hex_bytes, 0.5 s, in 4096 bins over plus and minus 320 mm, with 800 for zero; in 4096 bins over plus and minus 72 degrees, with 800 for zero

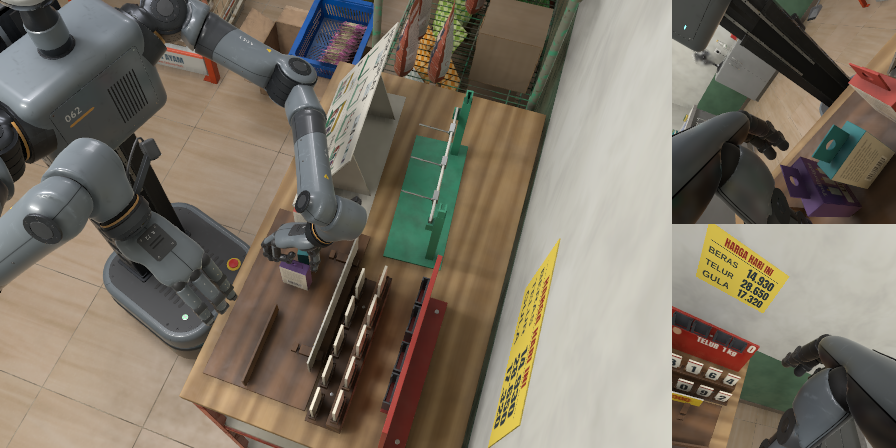R -219 800 346, 0 100 0, 79 0 -61, 96, tips 17 -13 122, 29 106 123, 6 107 125, -18 107 121. L -115 1192 556, -10 96 -24, 93 0 -36, 78, tips 16 1 124, 28 -94 125, 6 -94 125, -13 -40 67. Camera 1323, -2 88 47, 100 2 0

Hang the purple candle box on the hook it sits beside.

8008008008008008000008008008008008008008008008008008008008357FD8C08008008006497FF7B18007F6842800800849800800800800
